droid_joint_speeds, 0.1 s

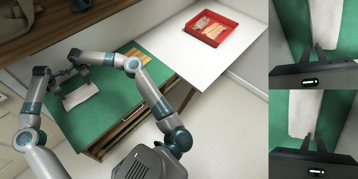R joints 105 15 -102 58 106 -91 -49, 761 -126 24, 0 0 -100, 100 0 0, 26. L joints 99 7 -89 48 95 -97 -48, 772 65 23, 0 0 -100, -100 -1 0, 27. Torso joints 458. Base. Camera 91 27 903, 39 -35 -85, -66 -75 0

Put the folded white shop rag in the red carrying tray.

[0.08, 0.04, 0.05, 0.09, -0.04, 0.01, 0.05, 0.78, 0.08, 0.06, 0.04, 0.18, -0.05, 0.03, 0.11, 0.77, 0.000, 0.000, 0.000, 0.00]
